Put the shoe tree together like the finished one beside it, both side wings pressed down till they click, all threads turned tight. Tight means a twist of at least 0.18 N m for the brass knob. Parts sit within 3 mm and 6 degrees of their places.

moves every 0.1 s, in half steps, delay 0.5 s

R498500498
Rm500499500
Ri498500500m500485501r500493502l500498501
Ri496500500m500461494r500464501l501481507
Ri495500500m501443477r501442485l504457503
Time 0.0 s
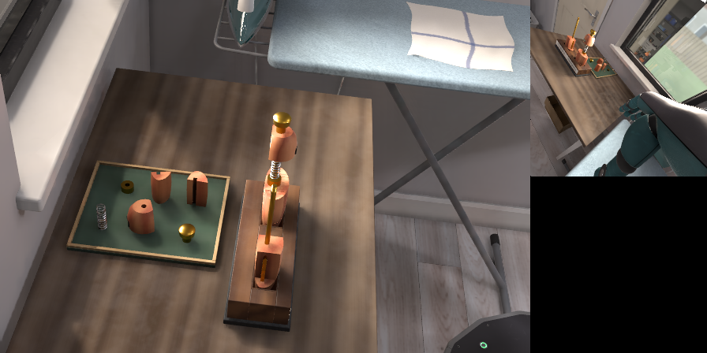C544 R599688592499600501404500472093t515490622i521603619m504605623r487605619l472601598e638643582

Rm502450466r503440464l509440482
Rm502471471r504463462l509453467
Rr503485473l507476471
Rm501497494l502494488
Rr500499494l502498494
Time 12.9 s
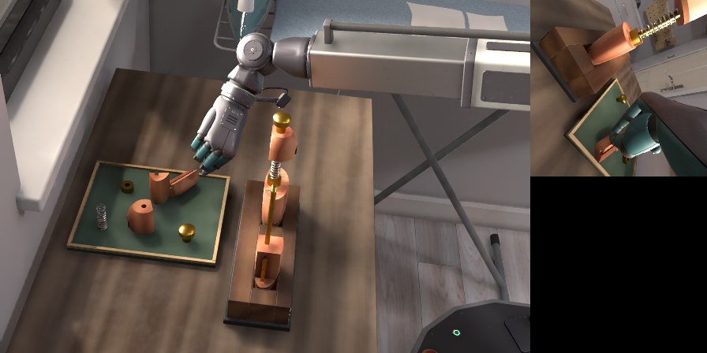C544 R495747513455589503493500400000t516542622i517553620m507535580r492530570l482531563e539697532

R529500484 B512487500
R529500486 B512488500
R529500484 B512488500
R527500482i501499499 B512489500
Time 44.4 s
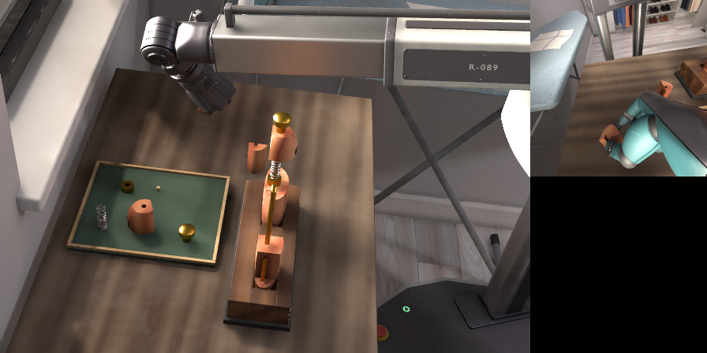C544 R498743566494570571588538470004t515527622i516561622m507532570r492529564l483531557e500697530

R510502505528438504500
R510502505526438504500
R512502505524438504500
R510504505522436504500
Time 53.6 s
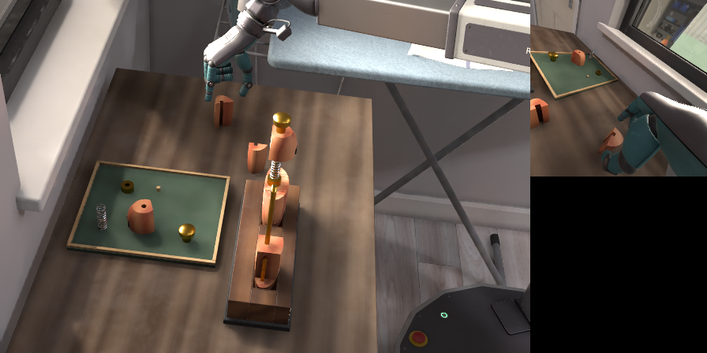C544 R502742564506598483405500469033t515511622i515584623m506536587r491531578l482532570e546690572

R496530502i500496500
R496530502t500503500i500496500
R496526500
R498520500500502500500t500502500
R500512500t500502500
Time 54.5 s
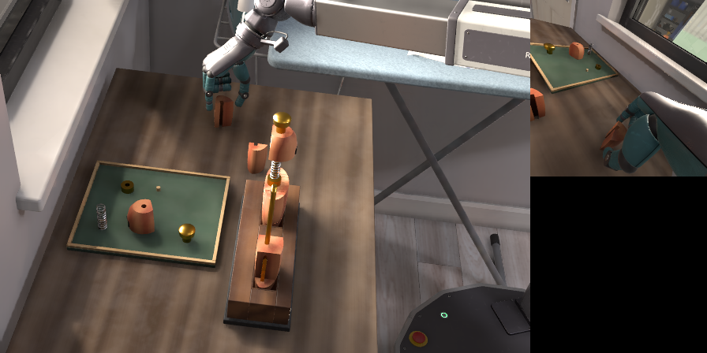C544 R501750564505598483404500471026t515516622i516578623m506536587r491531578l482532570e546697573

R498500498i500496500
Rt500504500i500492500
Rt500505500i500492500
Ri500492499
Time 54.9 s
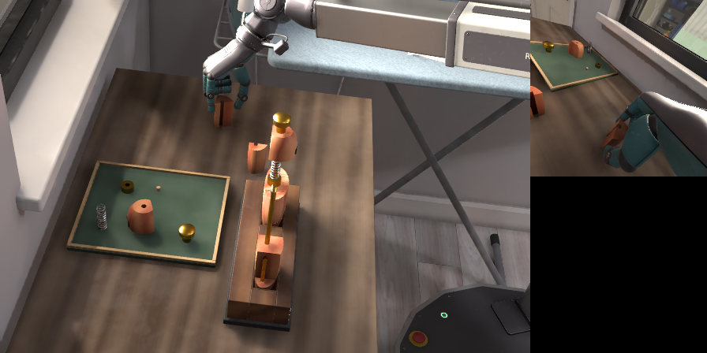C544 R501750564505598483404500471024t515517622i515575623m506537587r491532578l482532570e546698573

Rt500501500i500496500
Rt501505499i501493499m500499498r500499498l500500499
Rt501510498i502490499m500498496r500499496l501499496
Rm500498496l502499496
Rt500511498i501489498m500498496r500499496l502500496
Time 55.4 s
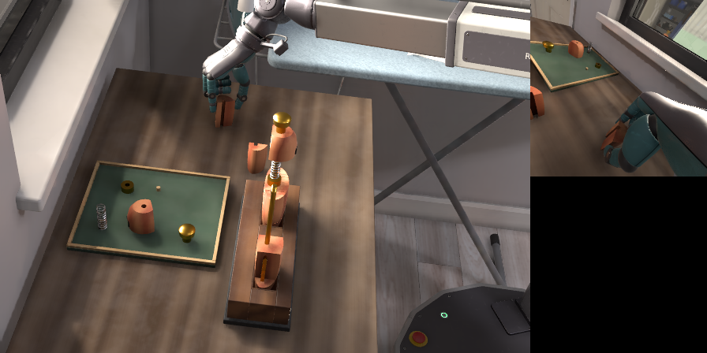C544 R501750564505598483404500471018t515520622i515569623m506536587r491532578l482532570e546698573

Rt501512498m500498496r500499496l502500496
Rm500498496r500499496l501499496
R498496498m500499496r500499496l501499496
R498482496t501512497i502489498m500499496r500499496l501499496
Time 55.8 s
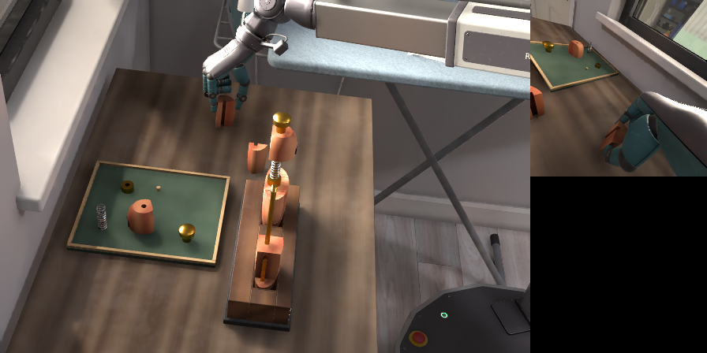C544 R501750564505598483404500471016t515520622i516567623m506535584r491531576l482531567e546698573

R499466490m500499496r500499496
R498458470504504500500m500499496r500499496l500500498
R496454446506506498500m500499496r500500496l500501498
R494452418508508495500r500500496
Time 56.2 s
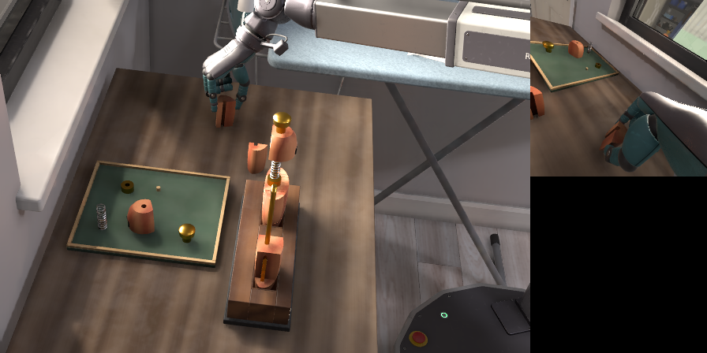C544 R501750564505598483404500471015t515520622i515567623m506533580r491530572l483531562e546697573

R492452396509510493500m500500497r500500496
R491452382511512493500
R490454376511512493500
R490458374509514493500m500501498r500500497
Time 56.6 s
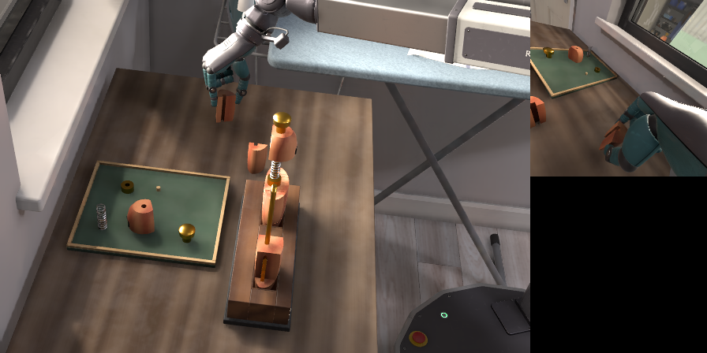C544 R501743560505599484404501473014t515520622i516567623m507532575r491529568l483530558e546690566

R492460374509514493500
R496462374509512493500
R498464374509512493500
R504464373508514493500
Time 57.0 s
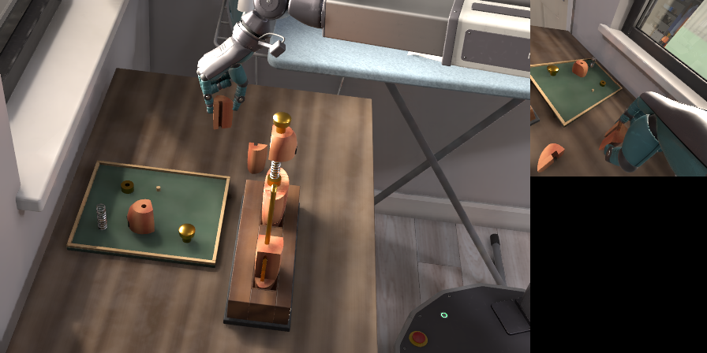C544 R499732535509599492402508482014t515520622i516567623m507532572r492529565l483531557e545679541

R512466375506514494500
R524466378504512498500
R541470384502512502500
R562474395496512506500
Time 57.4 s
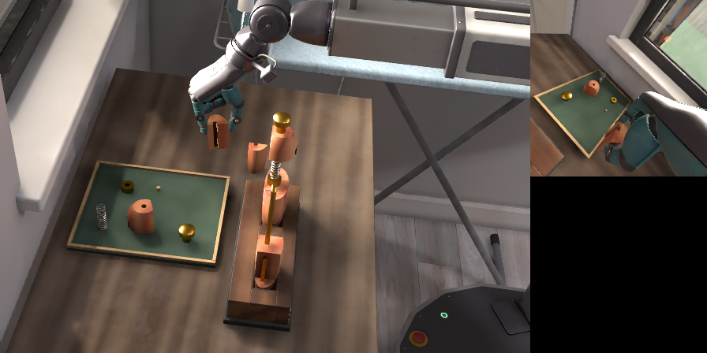C544 R498723508514599498401513492014t515520622i516567623m507532570r492528565l483531556e543671513

R577482412491512511500
R581490433485510513500
R577498454483508513500
R562504471483506511500
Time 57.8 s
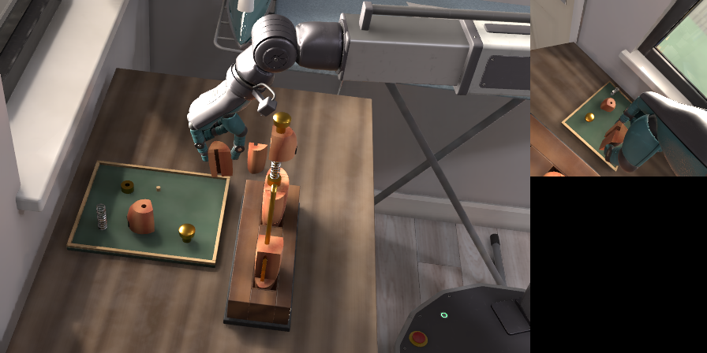C544 R503716482515599500401515503014t515520622i516567623m507532570r492528565l483531556e548664488

R545504482487506509500
R522502494
hold
hold
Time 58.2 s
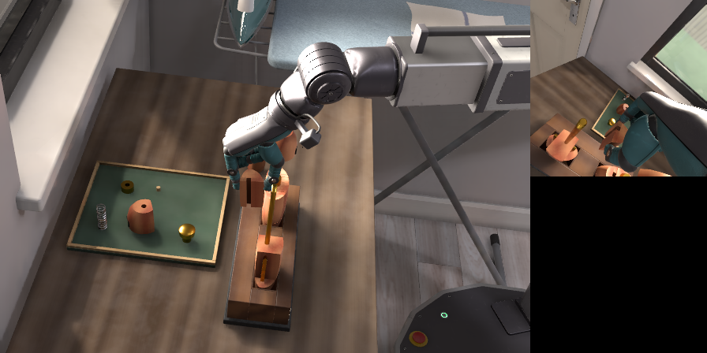C544 R519714467505599490401506509014t515520622i516567623m507532570r492528565l483531556e569664478

hold
hold
hold
hold
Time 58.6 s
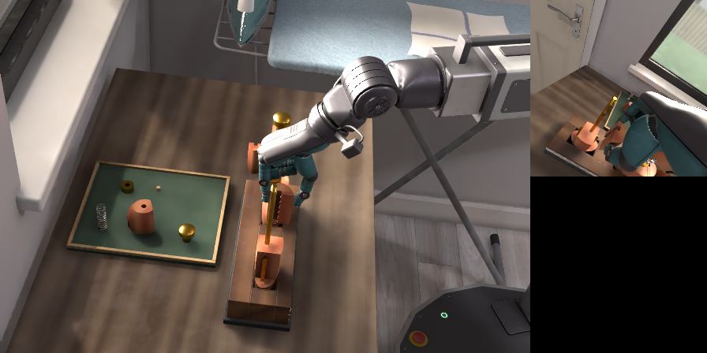C544 R525714464500599484401502512014t515520622i516567623m507532570r492528565l483531556e577666478

R496506496
R491512491
R487514489
R487514491502500500500
R491516493
R494518496
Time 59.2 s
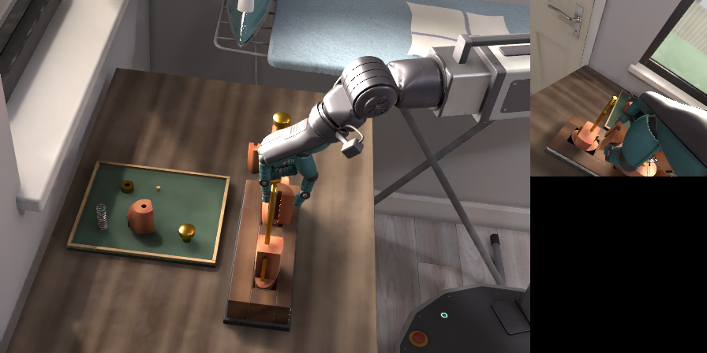C544 R525715464501599484401503512014t515520622i516567623m507532570r492528565l483531556e577666478

R496520498
R498520500
R500522500
R498524500
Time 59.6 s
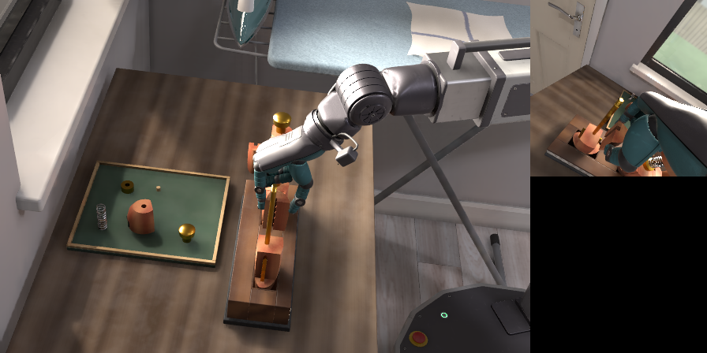C544 R523717462501599485401503512014t515520622i516567623m507532570r492528565l483531556e575669476

R498530500
R498534500
R498538500
R498536500
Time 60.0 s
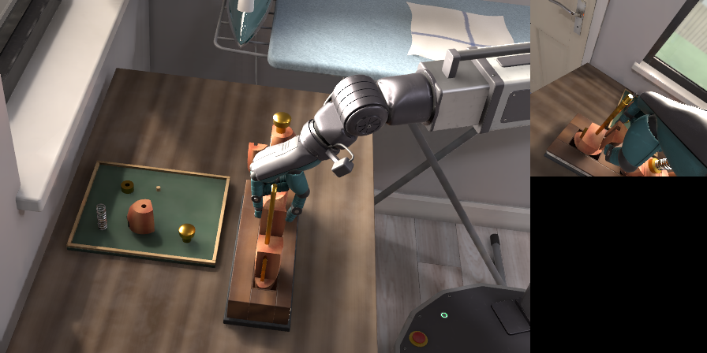C544 R523722461501599485401503512014t515520622i516567623m507532570r492528565l483531556e574672475

R498530502
R498522502
hold
R500504500
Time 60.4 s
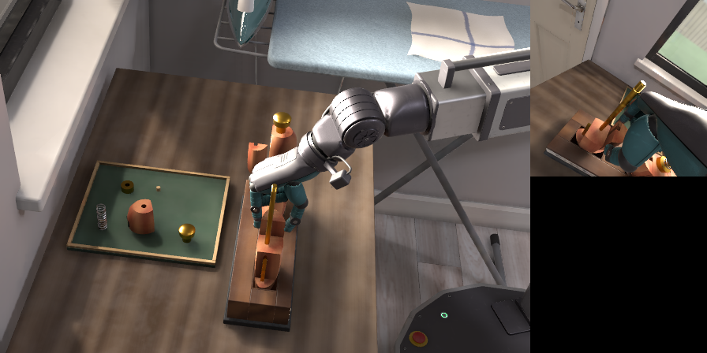C544 R522729461501599485401503512014t515520622i516567623m507532570r492528565l483531556e574678475

hold
hold
Rt502509498i501491498r500500499
Rt500503500i500497500l500500501
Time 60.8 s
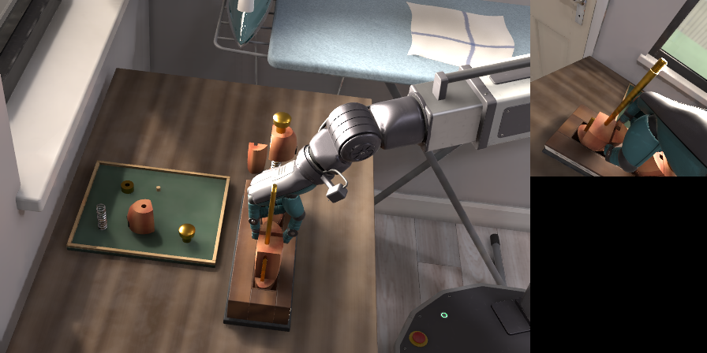C544 R522734461501599485401503512014t515520622i516567623m507532570r492528565l483531556e574682475

Rt499500500i500501500r499500500l500500499
Rt499499500r500500499l501500500
Rr500500499l501500500
R498498502t500499500i500501500r501500500l500500501
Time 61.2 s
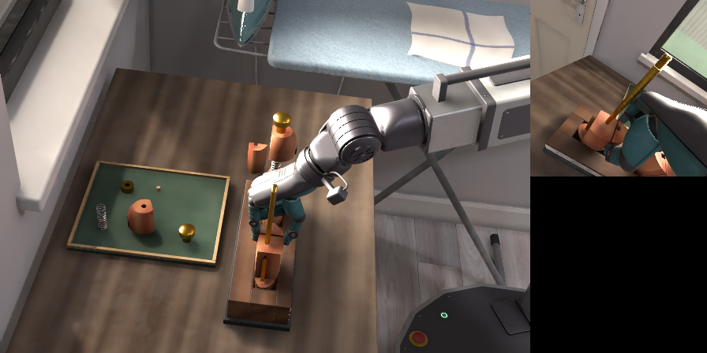C544 R523734461501599485401503512014t515520622i516567623m507532570r492528565l483531556e574682475

R498488502t500497500i500503500
R498476500t500494500i500509500m500500504r500500503l500500504
R496468500t500492500i500511500m500500507l500501506
R490466501t500496500m500502511r499502508l500501510
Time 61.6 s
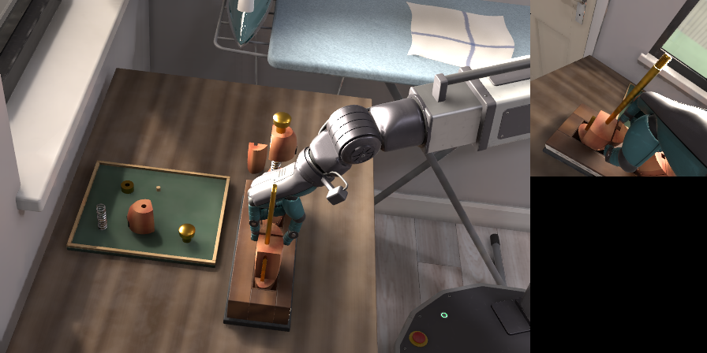C544 R523734461501599485401503512017t515519622i516569623m507532570r492528565l483531556e574682475

R476476504502498502500t500499500m500502509r499502507l500500506
R466490507504496504500t500502500m500502506r499501505
R466502507504496504500m500502504r500501503l500500505
R474510504502498504500m500501503r500501503
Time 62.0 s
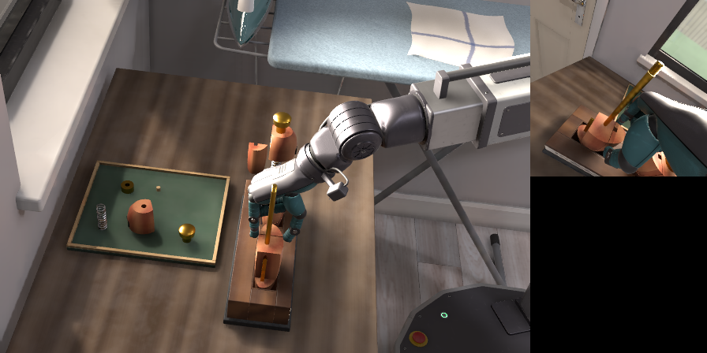C544 R523731461501599485401503512024t515515622i516575623m507532572r492528567l483531558e574678475

R486514503i499500500m500501503
R494516502r500501501l500501502
R498520502
R498526500l500501502
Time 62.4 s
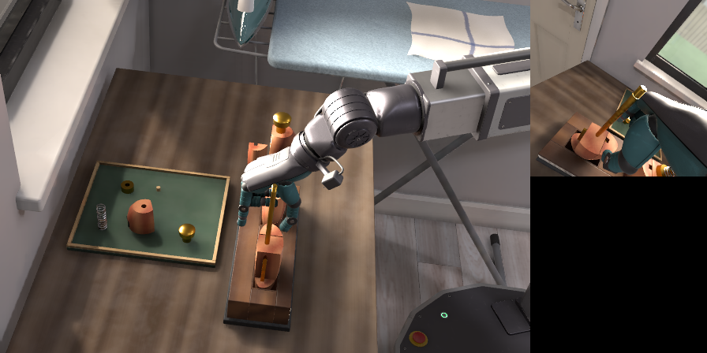C544 R518727462499599487401501510030t515513622i516581623m507534583r491530575l483531565e569676476

R498524500
Rm499501501
hold
hold
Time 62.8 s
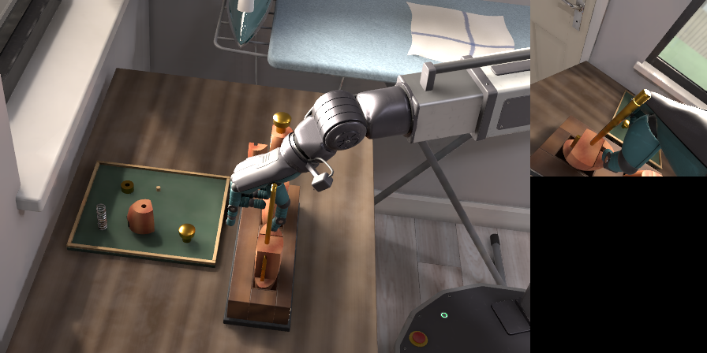C544 R515728463499599488400500509030t515513622i515581623m507536586r492532578l482532569e568678476

R496504498t500501501
R496484498t500503501i500499500
R494462502502502502500t500504500
R491446511504508496500
